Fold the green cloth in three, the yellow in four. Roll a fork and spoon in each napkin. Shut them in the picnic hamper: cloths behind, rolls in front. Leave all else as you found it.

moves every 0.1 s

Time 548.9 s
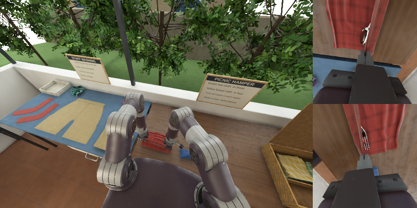C548 R526724328500600499528500596002e530598316 L473725346501600500471500404006e473597341 E515548

R505515515 L506514517
R504514512 L505514514
R504512510 L504512511
R503509508 L503509508
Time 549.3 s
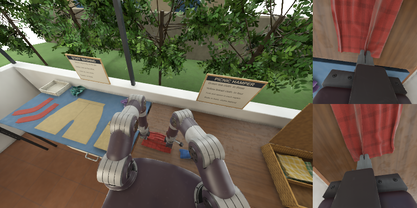C548 R528730334500600499529500596002e532604319 L475731351501600500471500404006e474603344 E515548

R502507505 L503507505
R502504503 L502504503
R502503501 L501502501
hold
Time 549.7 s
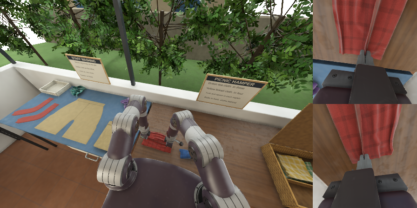C548 R529732335500600500528500596002e533607319 L476733353501600500471500404006e475606346 E515548

L501500499
hold
hold
R500501500 L500501500
R501503501 L501504501
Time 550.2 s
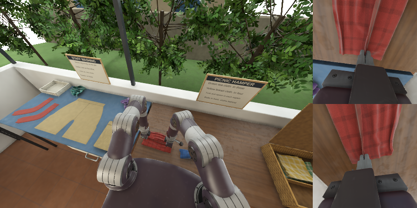C548 R529732336500600500528500596002e533608320 L476734354501600500471500404006e475606346 E515548

R501504501 L501505501
R501503501500500501514 L501505501500500500510
hold
hold
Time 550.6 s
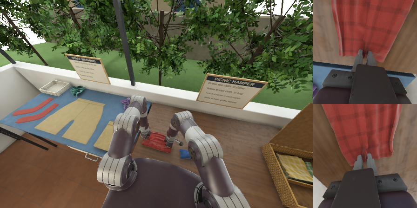C548 R529734336500600500528501596016e533609320 L476736354501600500471500404016e475609347 E515548

R501500499
hold
hold
R500499499
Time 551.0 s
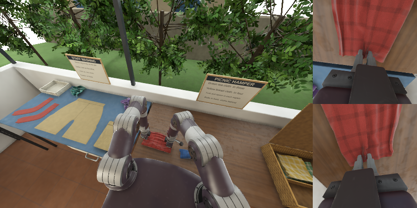C548 R529734336500600500528500596016e533609320 L476736354501600500471500404016e475608347 E515548

R500496499 L501496499
R500493500 L501493499
R501494499 L500493500
R501497499
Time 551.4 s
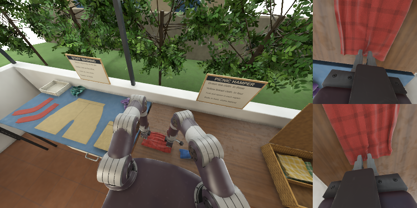C548 R529732336500600500528500596016e533608320 L476734355501600500471500404016e475607347 E515548

Le502500506
L501500498
Le503500509
Le502500510
Le502499511
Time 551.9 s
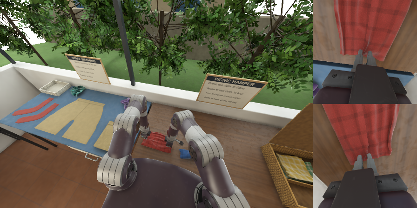C548 R529732336500600500528500596016e533608320 L476734354501600500471500404016e475607348 E515548

R500499499500500500503 L500498499500500500503
R501493501 L500492500
R501487503 L501487502
R502488507 L503487506
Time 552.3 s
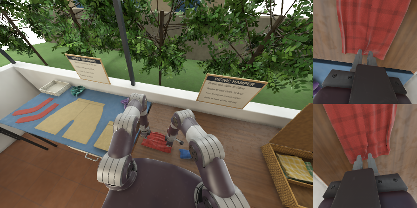C548 R529729337500600500528500596019e534605320 L476731355501600500471500404019e475604348 E515548

R504494510 L502492509500500501500
R504496513 L501496512
R504497513 L503497512
R504497513 L505496511500500499500
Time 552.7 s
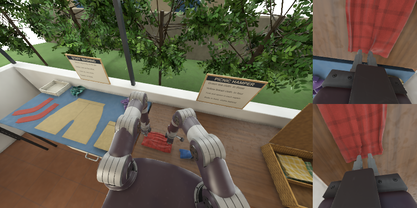C548 R530727342500600499528501596019e536605321 L477729360500600500471500404019e476602349 E515548

R504499515501500500507 L505497513500500499507
R504502519 L505501518
R505505519 L505504519
R504506515 L504506515
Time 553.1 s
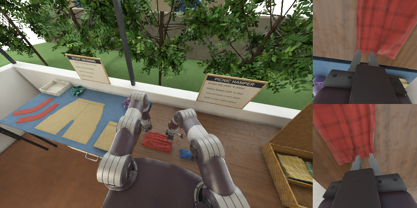C548 R532728350500600500528500596026e538608322 L479730367500600500471500404026e476604350 E515548

R502505508 L503505508
L502502502
hold
hold
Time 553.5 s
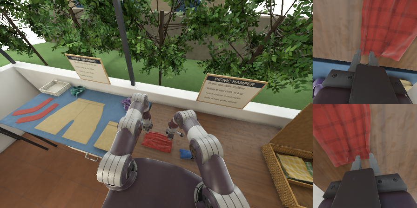C548 R533730352500600500529500596026e538610322 L480731369500600500471500404026e477606350 E515548

hold
R501504503 L501504502
R502509507 L502508505
R502512507 L502511506
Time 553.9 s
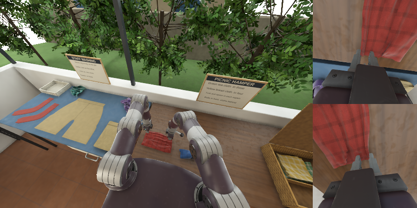C548 R533732354500600500528500596026e539613323 L480733370500600500471500404026e477609350 E515548

R502512505 L502512504
R501511502 L501511501
R501508500 L501508499
R501506499 L501505499
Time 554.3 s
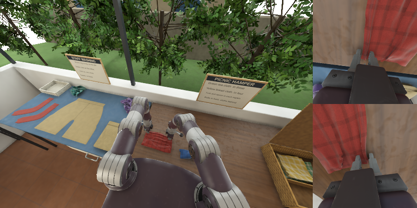C548 R533737355500600500528500596026e539618323 L481738372500600500471500404026e477614350 E515548

R501504499 L500504499
R500502499 L500502499
hold
hold
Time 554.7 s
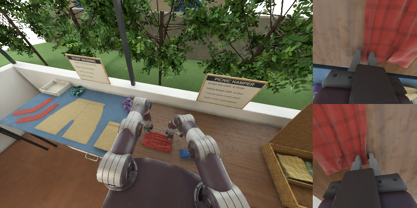C548 R533738356500600500528500596026e539620323 L481739372500600500471500404026e477615350 E515548

R500500499500500500495 L501500499500500500496
hold
hold
hold
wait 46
